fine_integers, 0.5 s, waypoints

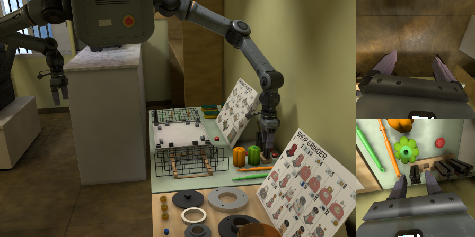R -238 -616 97, 0 0 -100, 100 -10 0, 48. L 250 310 251, 0 0 -100, 96 -28 0, 94. Base. Camera -1559 19 742, 93 -16 -34, -19 -98 -4
-23763,-61640,9676,23277,21093,78,4832,25047,31025,25093,25169,18785,-65,9400,0,0,0

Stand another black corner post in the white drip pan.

-23839,-61587,5985,23276,21091,36,4832,25057,31009,25088,25168,18784,-63,9400,-1,-1,0
